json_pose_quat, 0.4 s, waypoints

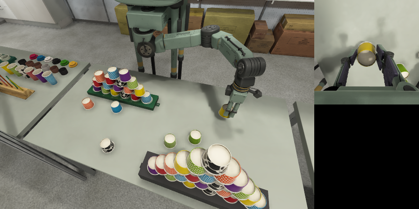R 483 521 913, 0 1 -100, 100 0 0, 52. Base. Camera 994 374 1517, -57 -26 -78, -33 94 -7
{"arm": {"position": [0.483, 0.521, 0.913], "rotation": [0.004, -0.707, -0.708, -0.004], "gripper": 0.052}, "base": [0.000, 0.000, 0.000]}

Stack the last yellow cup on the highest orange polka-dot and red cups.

{"arm": {"position": [0.486, 0.444, 0.944], "rotation": [0.001, -0.706, -0.708, -0.001], "gripper": 0.051}}
